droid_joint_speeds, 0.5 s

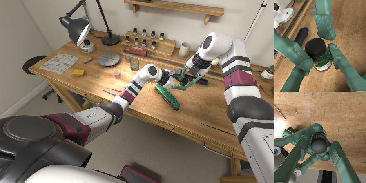R joints 72 6 40 -157 102 35, 588 -31 1028, 7 17 -98, -30 -94 -18, 38. L joints 39 4 61 -121 62 -71, 591 -25 992, 42 -78 -46, -90 -41 -14, 30. Torso joints 803. Camera 120 30 1446, 57 25 -78, 40 -92 0

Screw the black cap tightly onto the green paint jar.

[0.00, 0.00, -0.01, 0.00, 0.00, -0.01, 1.00, 0.00, 0.00, 0.00, 0.00, 0.00, 0.00, 1.00, 0.000]
